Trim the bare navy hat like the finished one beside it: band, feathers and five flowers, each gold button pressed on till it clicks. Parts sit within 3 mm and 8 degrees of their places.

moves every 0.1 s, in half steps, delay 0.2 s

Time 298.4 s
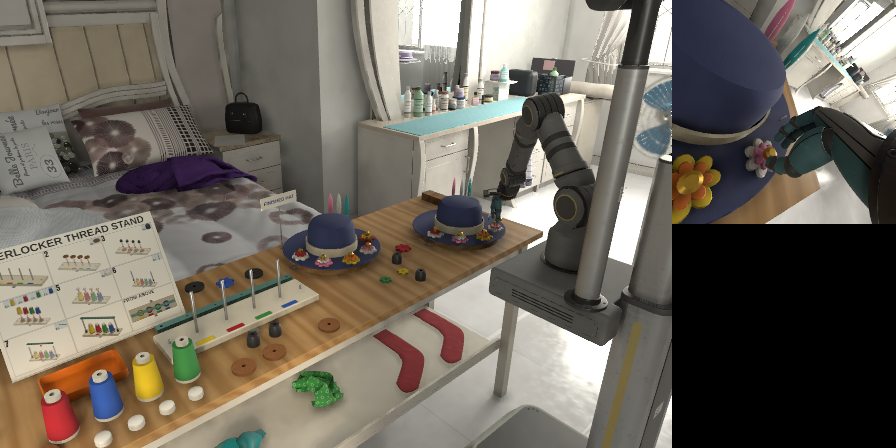C524 R636677660500600500510500600022t513522605i520557606m505557605e633571583

hold
hold
hold
R490480499t500498500i500502500m500502500
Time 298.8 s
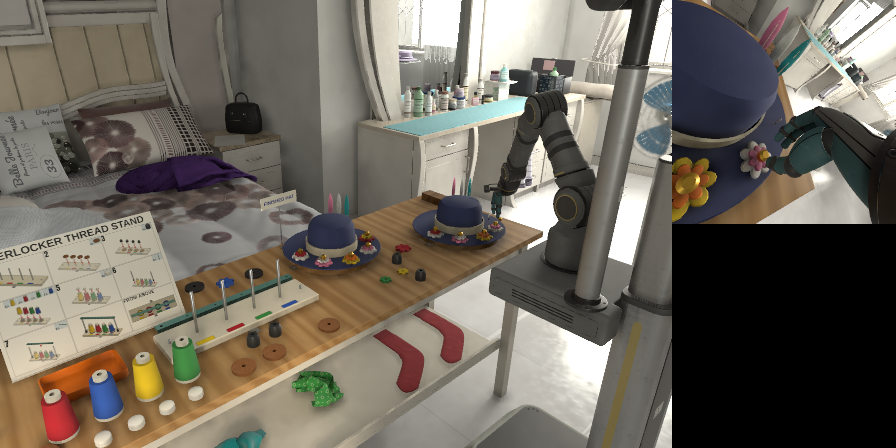C524 R636675660500600500510500600022t513522605i520557606m505557605e633569581

R476458495t500492500i500508500m500508500
R451430489500496500500t500487500i500513500m500513500
R428414483500494500500t500483500i500516500m500516500
R399420476500492500500t500483500i500516500m500516500
R378434470500492500500
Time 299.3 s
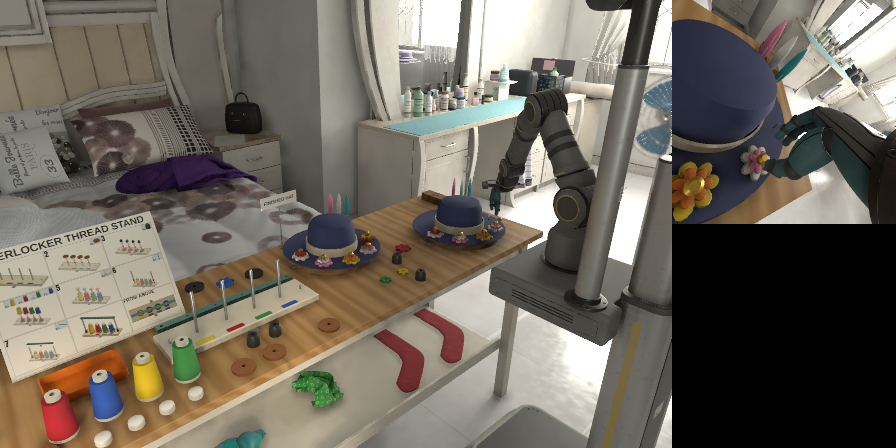C524 R630666658500600500508500600045t513511605i520569606m505569605e630566575

R360460466500490500500
R352478466500490500500
R350494465500488500500
R348504465500488500500
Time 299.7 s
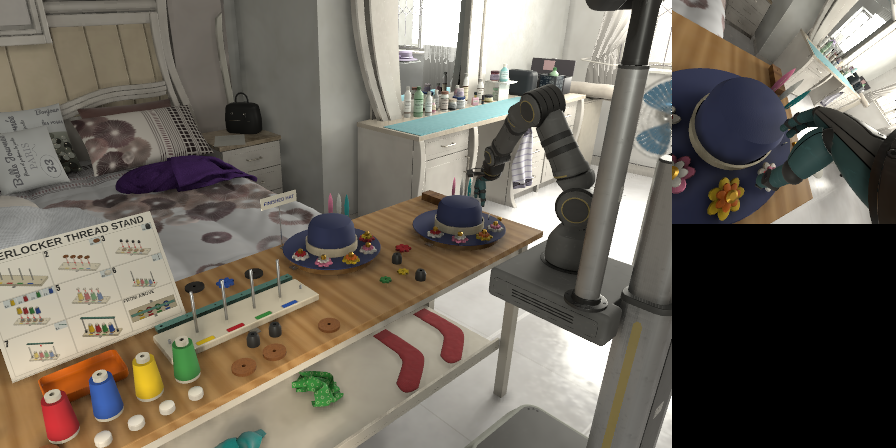C524 R610658653500600500504500600068t513499605i520579606m505580605e621565565

R350520464500488500500
R352534464500488500500
R356548465500490500500
R360558466500490500500
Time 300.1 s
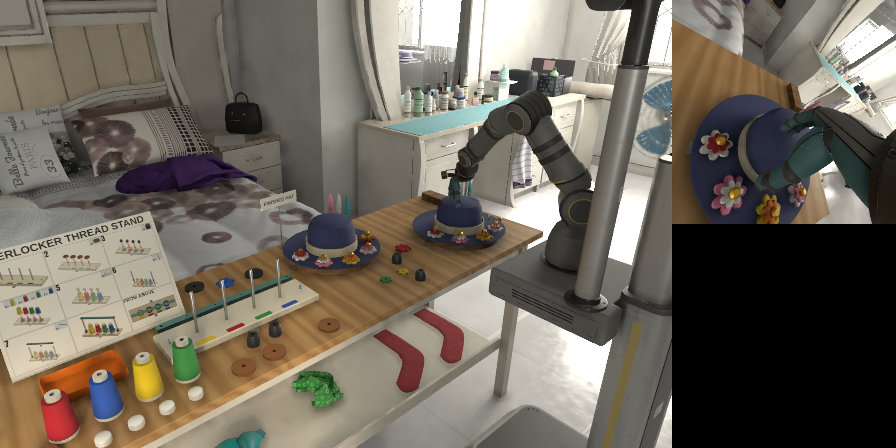C524 R587660648500600500497500600068t513499605i520580606m505580605e610570560

R360562466499490502500
R366566466499490502500
R379574470501490502500
R399582474502492501500
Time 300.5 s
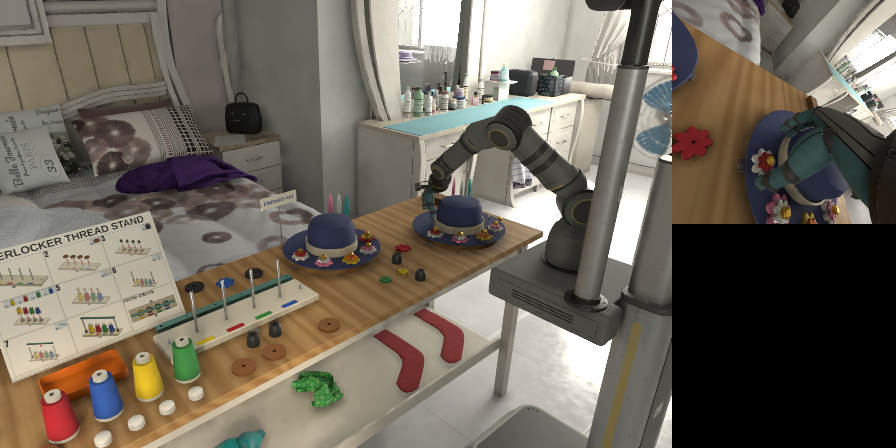C524 R568668643501600500493500600068t513499605i520580606m505580605e599580558

R432580484500494500500
R461570490
R482546497
hold
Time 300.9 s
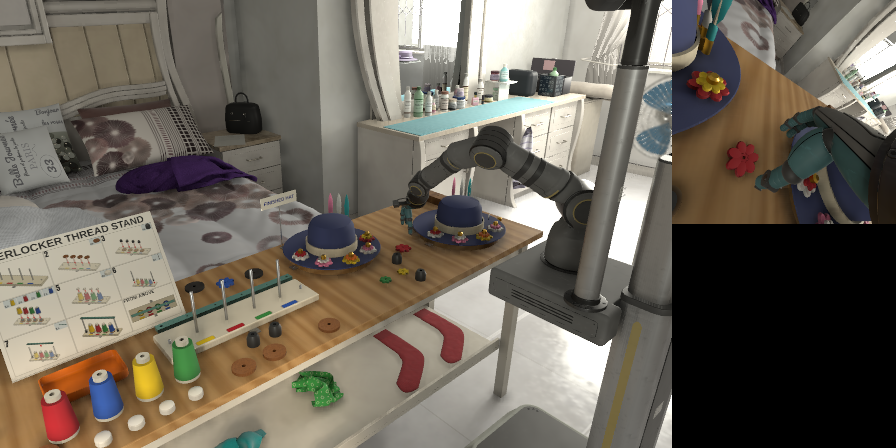C524 R552681639501600500489500599068t513499605i520580606m505580605e591591558

hold
R502502501
hold
hold
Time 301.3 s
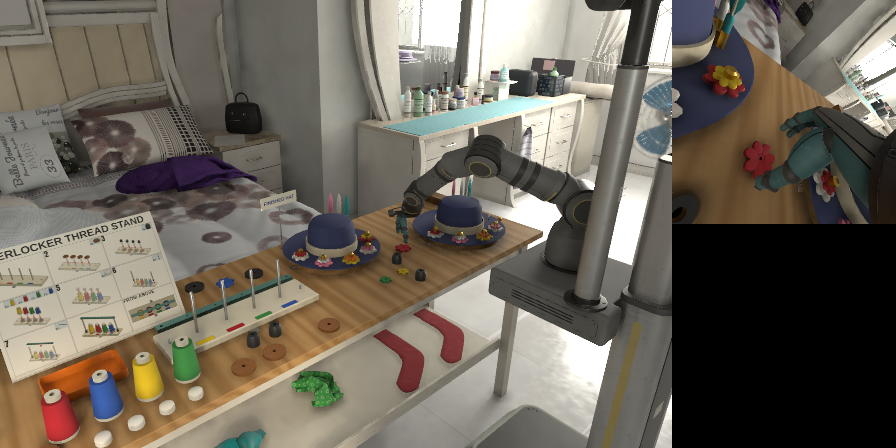C524 R551684639500600500488500599068t513499605i520580606m505580605e590593558

hold
hold
R501498502
R503496503
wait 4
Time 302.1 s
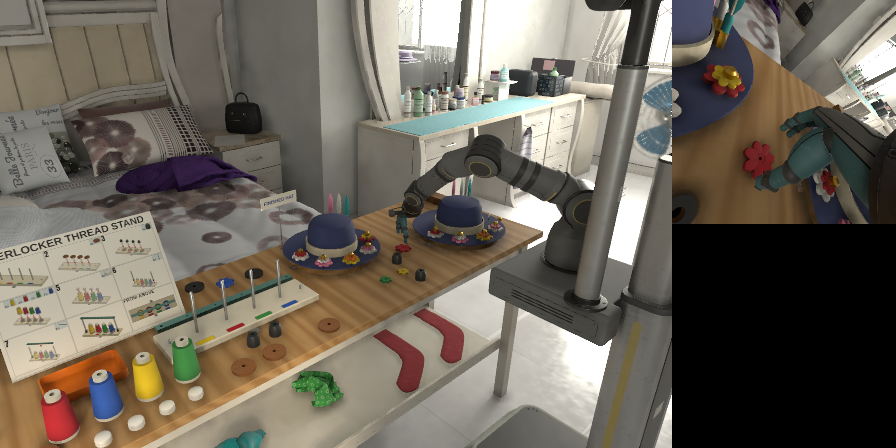C524 R551684639500600500488500599068t513499605i520580606m505580605e591593558

R501516498
R502532499
R502548499
R502554499
R501550498
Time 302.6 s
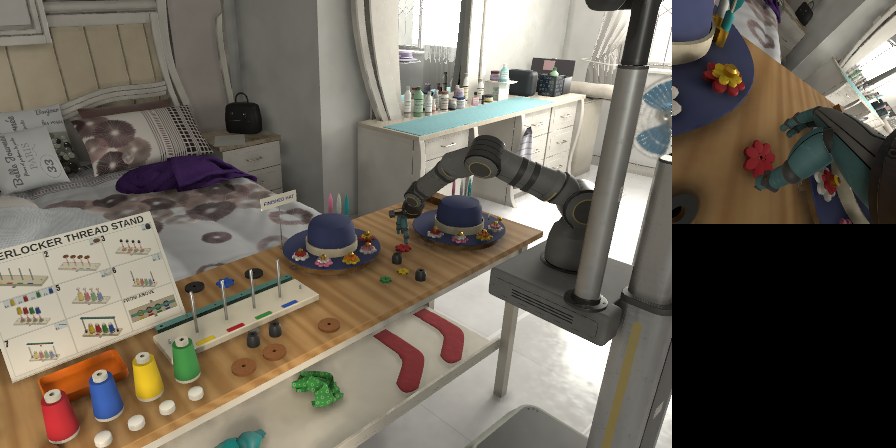C524 R552687639500600500488500599068t513499605i520580606m505580605e590595558

R501540498
R502524501
R502512501
hold
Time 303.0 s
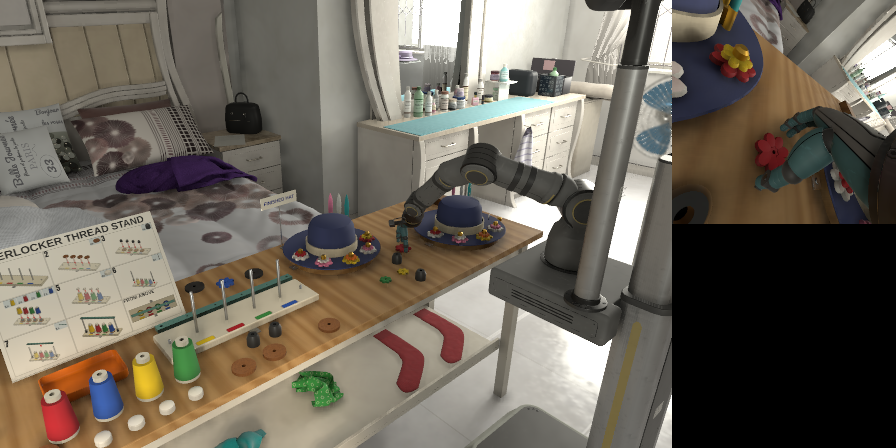C524 R552694639500600500488500599068t513499605i520580606m505580605e588600559

hold
hold
Rt500505500i500496500m500494500
Rt500510500i500490500m500489500
Rt500511500i500490500m500488500
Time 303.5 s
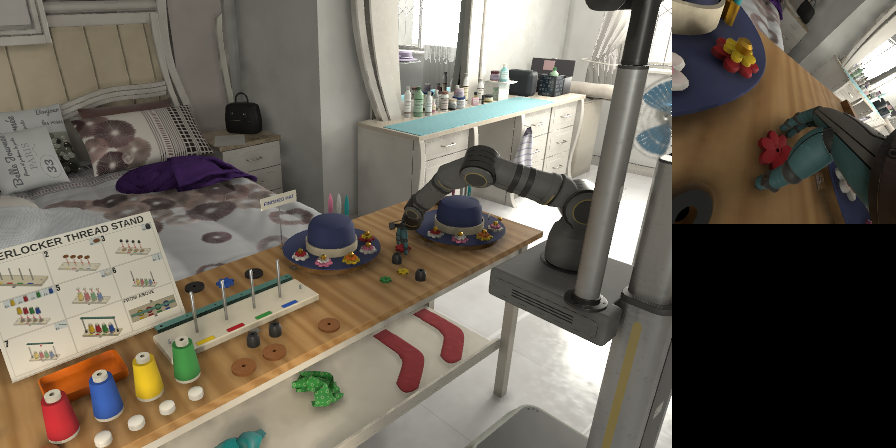C524 R552695639500600500488500599067t513500605i520579606m505580605e588600559

Rt500511500i500490500m500488500
Rt500501500i500497500m500496500
Rt500504500i499500500m500499500
Rt500510499i499499499m500497499
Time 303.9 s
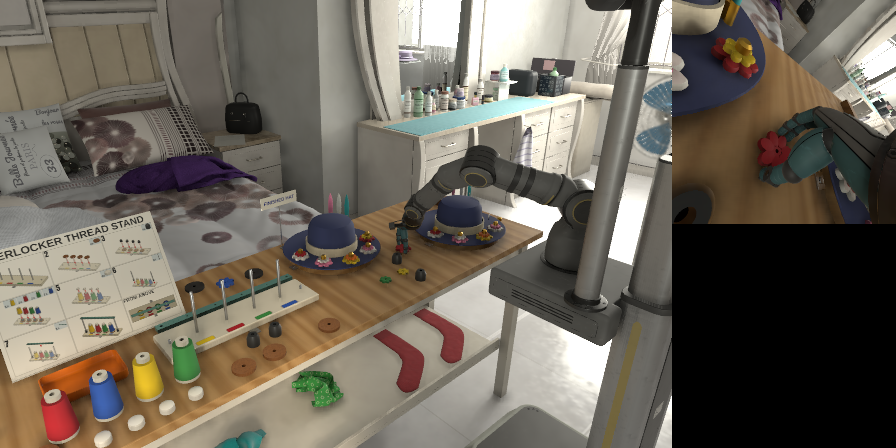C524 R552695639500600500488500599051t513506605i520570606m505570605e588600559

Rt500514499i499497500m500495499
Ri500496500
Rt501514499i500492500m500491499
hold
hold
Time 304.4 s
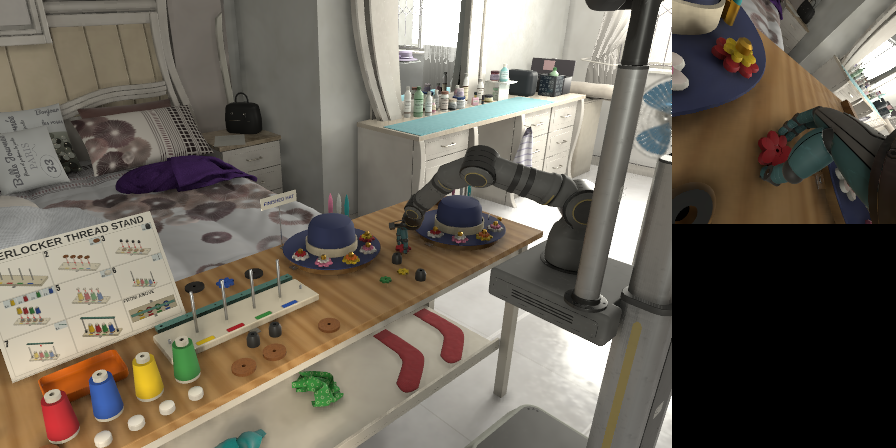C524 R552695639500600500488500599049t513509605i520570606m505571605e588600559

R502478501
R508452502
R525420507
R550400515
R579396524500502500500
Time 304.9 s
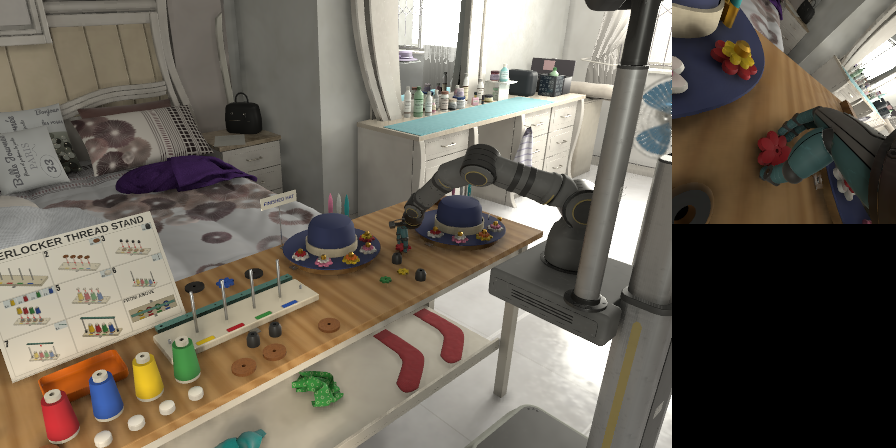C524 R552691639500600500488500599049t513508605i520570606m505570605e589596559

R603400531
R619406536500504500500
R624410539
R625414542500504500500
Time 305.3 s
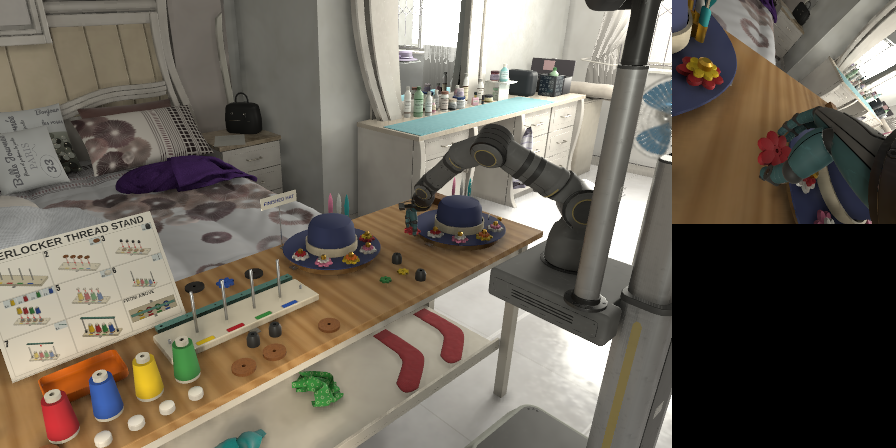C524 R563676642500600500489500599049t513508605i520570606m505570605e598581560

R626418546
R631430552500504500500
R633444559498504499500
R637466566498504499500
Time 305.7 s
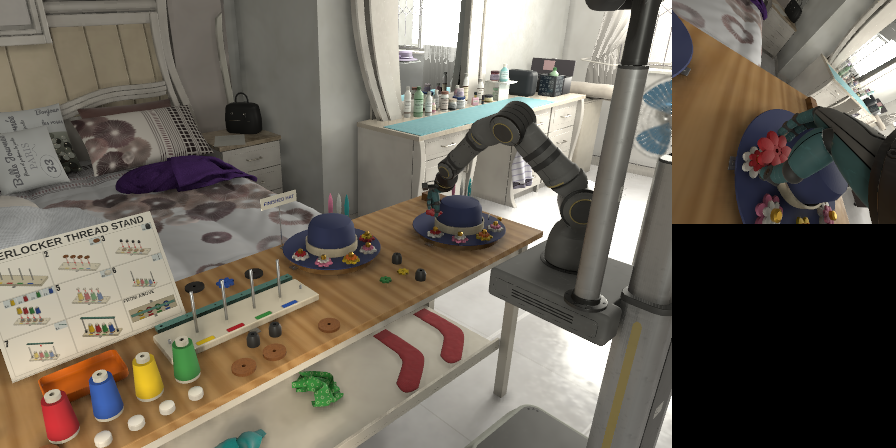C524 R585661650500600501491499600049t513508605i520570606m505570605e611570563

R637480572500504500500
R637492579500504500500
R634498584500504500500
R630506589500506500500t499514498i500494499
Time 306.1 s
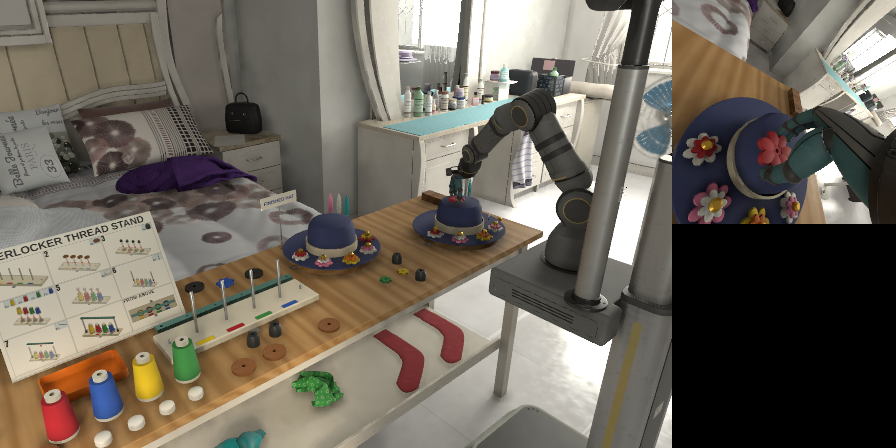C524 R603657659500600500493500600049t513508605i520570606m505570605e624566571

R627516590
R618532586
R604548577500504500500
R578556559
